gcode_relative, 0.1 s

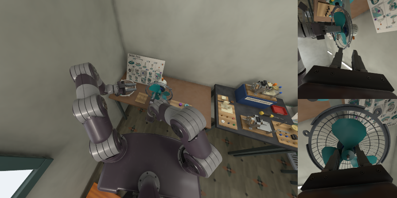R 518 -10 206, 98 -20 1, 20 98 8, 50. L 495 182 307, 40 -89 -21, 89 32 32, 30. Base. Camera 13 11 900, 54 7 -84, 12 -99 0

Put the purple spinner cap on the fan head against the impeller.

T1 G91 G1 X-3.0 Y0.3 Z-0.2
